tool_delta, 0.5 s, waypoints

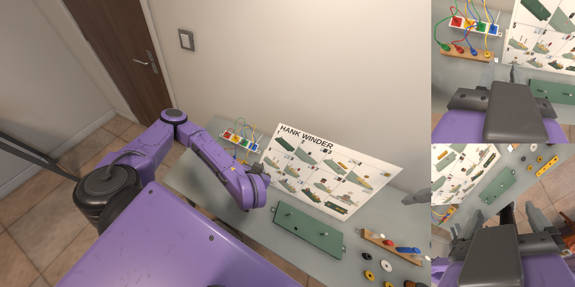R 455 328 33, 0 100 0, 48 0 -88, 94. L 154 506 230, 35 71 61, 87 0 -50, 36. Base. Camera 712, 0 82 57, 100 0 0

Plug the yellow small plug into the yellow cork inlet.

R500500500 L507518477500500500500 B500500500
